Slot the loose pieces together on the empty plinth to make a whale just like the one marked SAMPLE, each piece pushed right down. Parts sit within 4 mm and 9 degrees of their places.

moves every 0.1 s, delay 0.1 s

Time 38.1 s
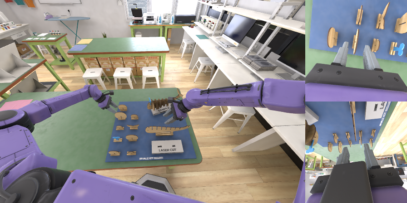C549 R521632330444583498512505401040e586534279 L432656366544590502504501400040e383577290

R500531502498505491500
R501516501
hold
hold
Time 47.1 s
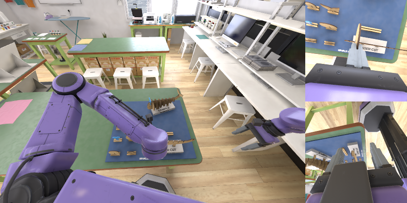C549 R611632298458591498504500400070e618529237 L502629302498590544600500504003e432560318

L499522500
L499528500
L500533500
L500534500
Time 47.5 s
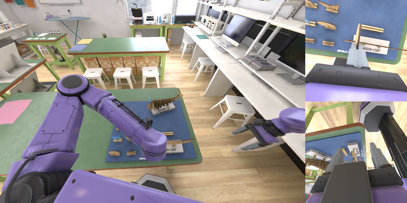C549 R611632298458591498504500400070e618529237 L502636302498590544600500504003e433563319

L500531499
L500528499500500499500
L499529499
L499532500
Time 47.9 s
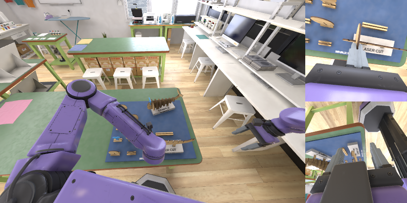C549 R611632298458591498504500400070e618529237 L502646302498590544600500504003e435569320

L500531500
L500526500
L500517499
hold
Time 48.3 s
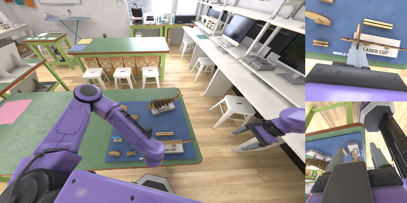C549 R611632298458591498504500400070e618529237 L502656302499590544600500504003e437575320

hold
hold
hold
L500500500500500500513
hold
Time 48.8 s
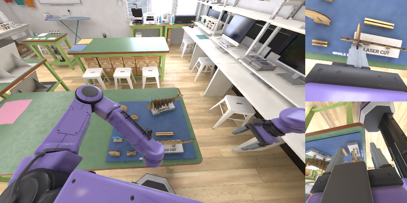C549 R611632298458591498504500400070e618529237 L502657302499590544600500504003e438576320

hold
hold
L500492499
L500478496
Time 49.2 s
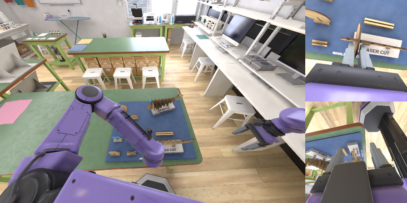C549 R611632298458591498504500400070e618529237 L502657302499590544600500504016e438576320

L500466496500502500500
L500461499500505501500
L499466508500511501504
L497478519500517501500
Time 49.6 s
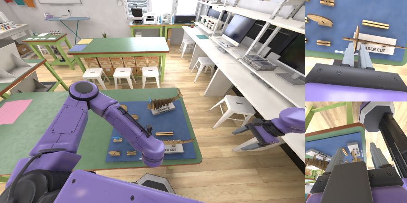C549 R611632298458591498504500400070e618529237 L502647301500590544600500500016e436571320

L495489527499522500500
L491496531499524500500
L488499530500525500504
L484501528500524500500
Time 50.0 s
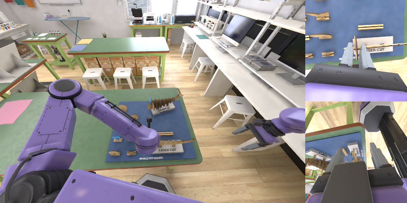C549 R611632298458591498504500400070e618529237 L500643309510590542597500477024e423566317

L481503524500525500500
L478506521500525500500
L475508518500525500505
L473509515500524500500
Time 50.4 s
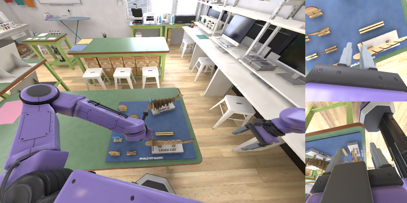C549 R611632298458591498504500400070e618529237 L494644318521590537587501450029e406567310

L472510512500524500500
L472511509499525500500
L471512507499525500504
L471513505500525500500
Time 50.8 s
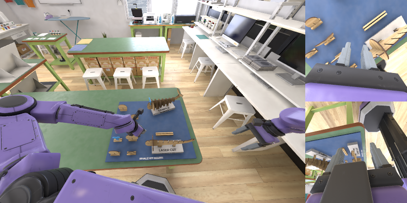C549 R611632298458591498504500400070e618529237 L486647321529591531572501431029e391569299

L470514503500525500500
L470515502500525501500
L470515500500525501505
L470515499500525501500
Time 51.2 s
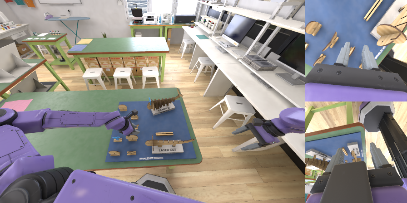C549 R611632298458591498504500400070e618529237 L476652322536591521549500413033e382571288

L470516497500525500500
L471517496499525500500
L474517495499523500500
L479516495499520501500
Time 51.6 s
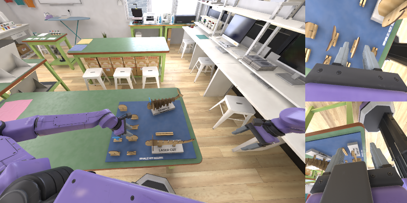C549 R611632298458591498504500400070e618529237 L465657322541591508520500402038e377574279

L485513497500514501503
L492508498
hold
L499501499500501500500
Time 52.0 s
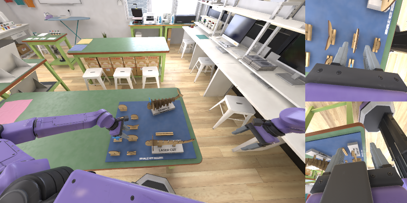C549 R611632298458591498504500400070e618529237 L461661321541591502505500400041e376575277

L500500500
hold
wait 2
L500511500500500500487
L500522500500501500473
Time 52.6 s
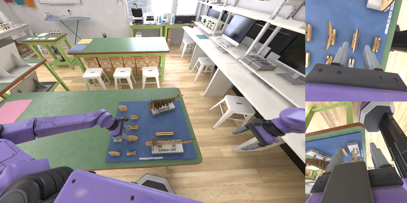C549 R611632298458591498504500400070e618529237 L461661321541591502504500400041e376575277

L499530500
L500529500
L500520500
L500510500
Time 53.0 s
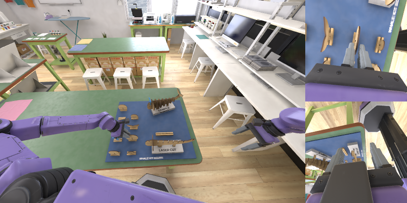C549 R611632298458591498504500400070e618529237 L461669321541591501503500400014e378575281

hold
L499501500501499500486
hold
L500500500
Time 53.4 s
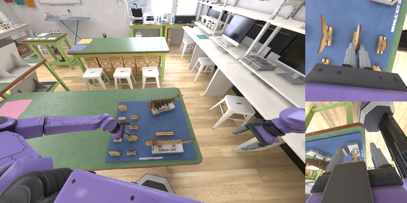C549 R611632298458591498504500400070e618529237 L461672321541591502504500400003e379575283

hold
L500498500
L501486500
L504472500500498500500
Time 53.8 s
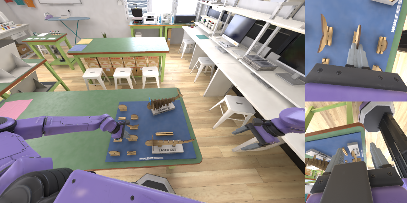C549 R611632298458591498504500400070e618529237 L461672321541591502504500400003e379575283

L512465501500491500500
L522465502500483500500
L529468505500478500500
L531469508500475500500
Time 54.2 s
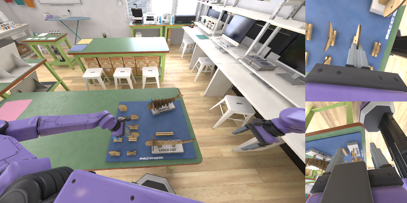C549 R611632299458591498504500400070e618529237 L464662321540591505512500401003e377574280

L531469510500475500500
L530469511500474500500e515490524
L530469510500474499500
L530469509500474499500
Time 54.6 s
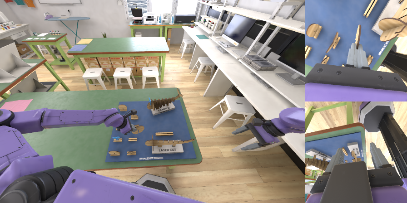C549 R611632298458591498504500400070e618529237 L475651324536592518543500410003e381571286

L531469508500474499500
L531470506500474500500
L532471502500474500500
L533473497500474500500
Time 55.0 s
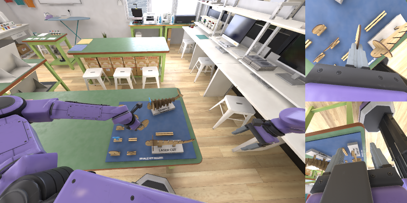C549 R611632298458591498504500400070e618529237 L485641327530592527568500426003e389566296

L533475491501474500500
L533479486501474500500
L532483480500474499500
L530488475500474499500
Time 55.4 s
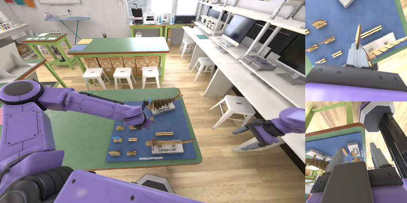C549 R611632298458591498504500400070e618529237 L496633324520591535586501449003e402560306

L527493470500475499500
L524497466500475500500
L522501464500475500500
L519504463500475500500
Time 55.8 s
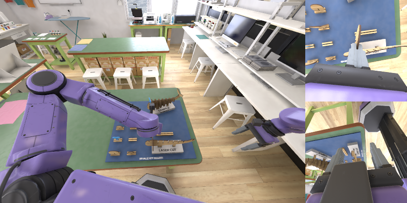C549 R611632298458591498504500400070e618529237 L503631316511591539596500473003e420555314

L515505466500478500500
L511505472500482500500
L506503482499488500500
L503502491
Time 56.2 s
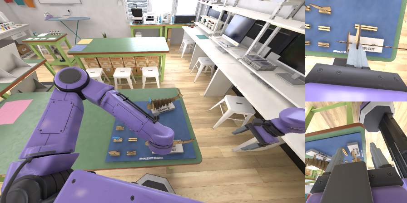C549 R611633298458591498504500400070e618529237 L509633304500591541600500500003e437555318

hold
hold
hold
hold
L500505500
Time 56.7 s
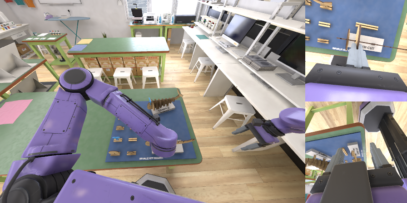C549 R611632298458591498504500400070e618529237 L510633302498592540600500504003e441556318

L501511499
L501520499
L501525499
L500530500
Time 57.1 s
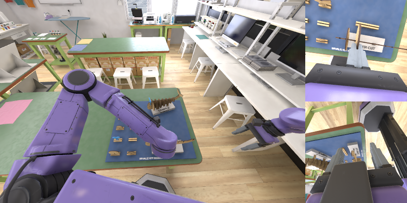C549 R611632298458591498504500400070e618529237 L510637302498592540600500504003e442557318

L500532500
L499530500
L499527500
L500527500
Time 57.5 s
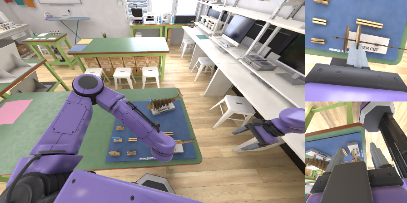C549 R611632298458591498504500400070e618529237 L510647302498591540600500504003e445563319

L500529499
L500529499
L500525500
L500516500
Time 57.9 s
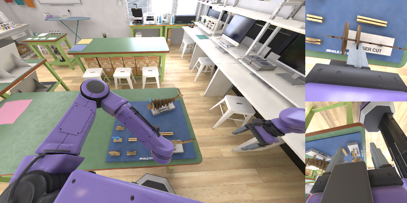C549 R611632298458591498504500400070e618529237 L510655302498591541600500504003e447568320

hold
hold
hold
L500502500500500500513
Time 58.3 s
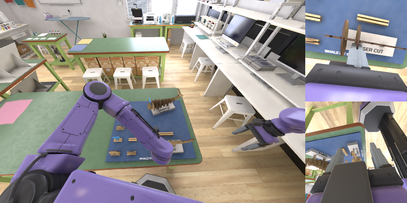C549 R611632299458591498504500400070e618529237 L510659302498591541600500504003e448571320

hold
hold
hold
L500491498
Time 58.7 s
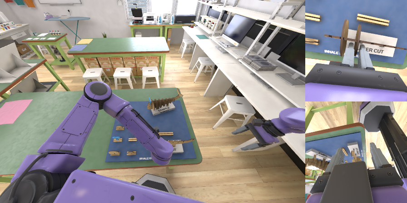C549 R611632298458591498504500400070e618529237 L510659302498591541600500504016e448571320

L500477495
L497463497500502500500
L491455503500506500500
L481460516500511500504
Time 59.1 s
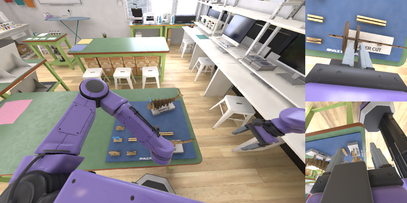C549 R611632298458591498504500400070e618529237 L510652301499591541600500503016e447568320

L469473531500517500500
L461486543501521500500
L457494549501524499500
L456498551501525499505
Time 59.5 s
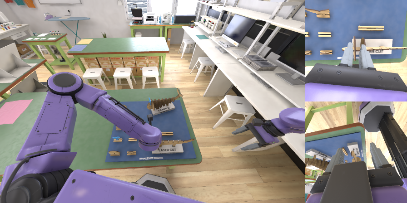C549 R611632298458591498504500400070e618529237 L500643312507591540599500484020e428560317

L455501551501525499500
L455503551501525499500
L455504551501524499500
L455505551501524499505
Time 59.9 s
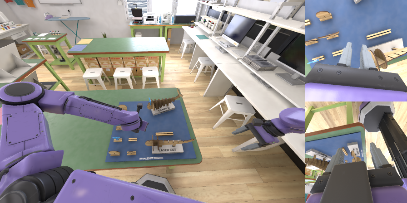C549 R611632298458591498504500400070e618529237 L486643328519591537590499456025e401560306

L455506551501525500500
L455507550501525500500
L455508551502525499500
L455509550502525499505
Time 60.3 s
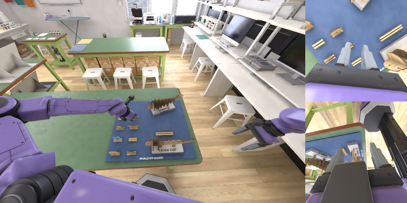C549 R611632298458591498504500400070e618529237 L471646345529591531574499433030e387564293

L455510550502525499500
L455512550501525499500
L456515549501525499500
L456516549501525499504
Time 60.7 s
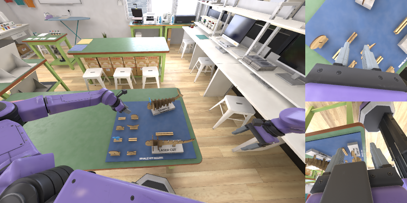C549 R611632298458591498504500400070e618529237 L456649361538590522553499415035e384567291

L456519548501525499500
L457521547502525499500
L457525547502526499500
L462526542502524499500
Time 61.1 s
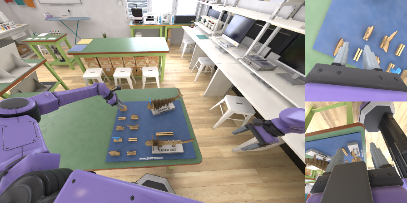C549 R611632298458591498504500400070e618529237 L442656377543590511527498404039e390571298

L469526534502520499500
L479520523502514500500
hold
L495505505
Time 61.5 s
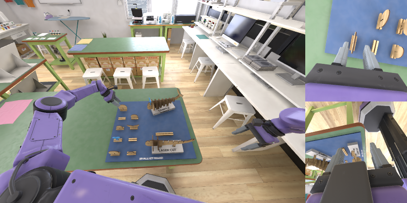C549 R611632298458591498504500400070e618529237 L432663387546589502507499400039e403580309

hold
L500500500500501500500
hold
L500500501
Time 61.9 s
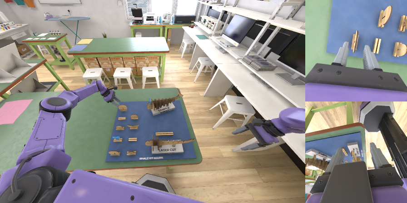C549 R611632299458591498504500400070e618529237 L431664388546589502504500400039e406582310

hold
hold
hold
L499511500500500500489
L499522500500499500475
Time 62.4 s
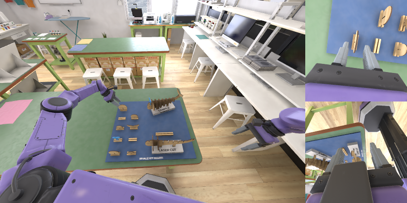C549 R611632298458591498504500400070e618529237 L431664389546589502504500400039e406583310

L500530500
L500529500
L500520500
L500511499
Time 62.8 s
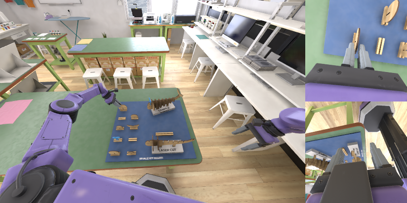C549 R611632298458591498504500400070e618529237 L431671389546589502504500400014e410588311

hold
L500501500501500501486
L500500500
hold
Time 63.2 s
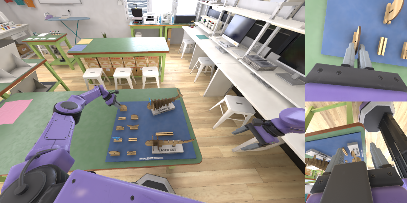C549 R611632298458591498504500400070e618529237 L431675388546589502504500400009e411590312

hold
L500497500
L500485500
L502472498500499500500
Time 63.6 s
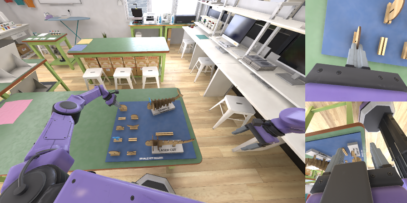C549 R611632298458591498504500400070e618529237 L431675388545589502504501400003e411589311

L510465490500494500500
L522465480500488500500
L532468469499482499500
L540470462500479499500
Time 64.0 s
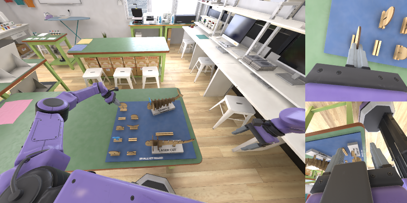C549 R611633298458591498504500400070e618529237 L434666386544590505510501401003e402580308

L545472457500477499500
L548473455500477499500
L549475455499477498500
L548476455499477498500
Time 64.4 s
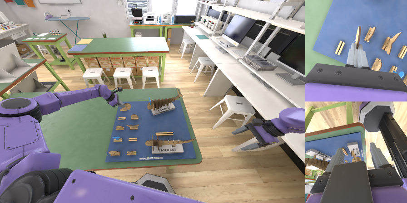C549 R611632298458591498504500400070e618529237 L447656374541590517534502406003e390570297

L548478454499476499500
L547478454499476499500
L547479454500476499500
L546480455500476499500
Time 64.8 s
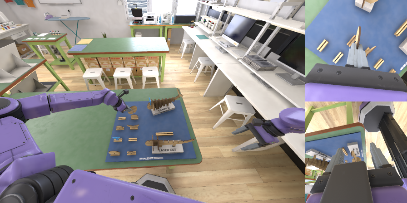C549 R611632298458591498504500400070e618529237 L462649359536589526558501418003e386564293

L546482455500476499500
L546483455500475499500
L547484454500475500500
L547484454500476500500
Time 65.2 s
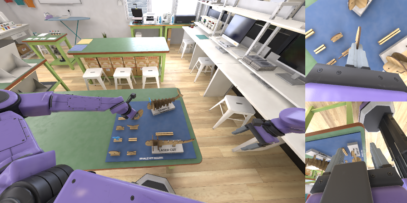C549 R611632298458591498504500400070e618529237 L477642344528589535577500437003e391559296

L547485453500476500500
L546487453500476499500
L546490452500476499500
L547492452500476499500
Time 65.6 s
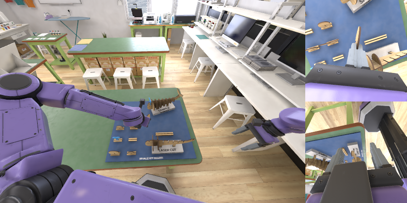C549 R611632298458591498504500400070e618529237 L493637329517589542592501460003e408552307

L547495451500476499500
L547498451500476500500
L543502455499479500500
L536506462499482500500
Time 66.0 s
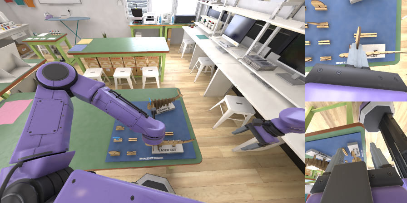C549 R611632298458591498504500400070e618529237 L508635313506589545599500487003e435549315

L524506473500488499500
L513505485500493499500
L504502494
hold
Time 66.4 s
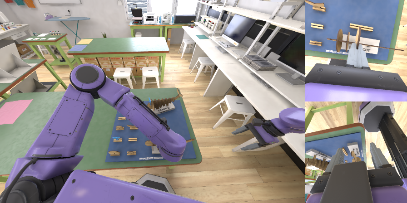C549 R611633298458591498504500400070e618529237 L517637303498589546600500503003e453552316

hold
hold
L501505500
L501511499
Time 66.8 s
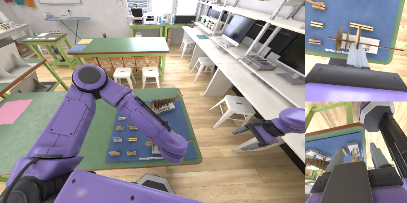C549 R611632298458591498504500400070e618529237 L518637303498589545600500504003e454552316

L500518499
L500522499
L500527500
L500529500
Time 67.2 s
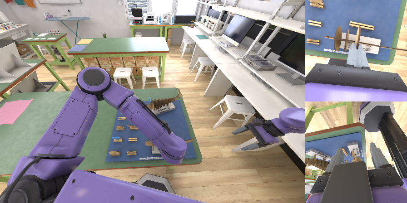C549 R611632298458591498504500400070e618529237 L518642303498589545600500504003e455555316

L500527500
L499524500
L499525500
L499527500
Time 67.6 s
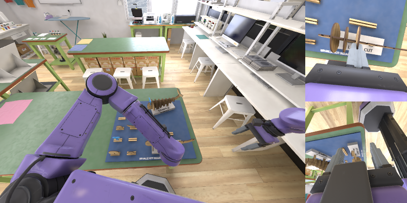C549 R611632298458591498504500400070e618529237 L518651303498589545600500504003e458560317

L500526500
L500522500
L500515500
hold
